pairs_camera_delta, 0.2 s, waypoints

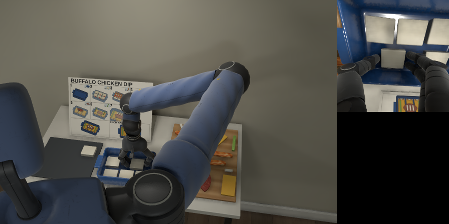R -145 234 1626, 2 72 70, -99 -8 11, 68, tips 0 -46 177, 15 45 178, -15 45 178. Camera 1332, -2 -72 -70

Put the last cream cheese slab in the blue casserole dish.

position x=-2 y=-4 z=-4 rotation rx=-1.2 ry=+5.5 rz=-5.7 grip=+1 thumb thumb_x=+0 thumb_y=+0 thumb_z=+0 middle middle_x=+0 middle_y=+1 middle_z=+0
